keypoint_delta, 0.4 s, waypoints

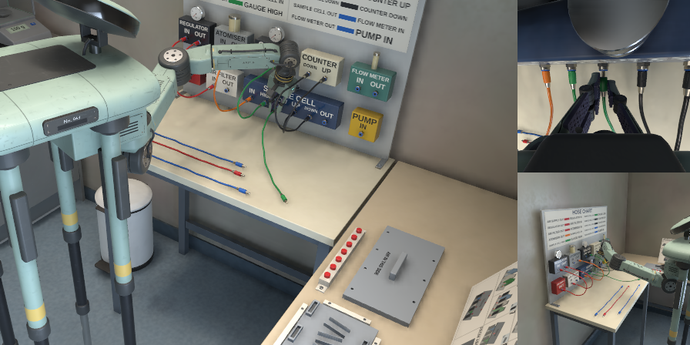R 129 868 1774, -7 93 36, 83 25 -50, 11. Base. Camera 984, 4 54 84, 100 -8 0

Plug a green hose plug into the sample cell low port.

R507503517514501501495495512 B500500500
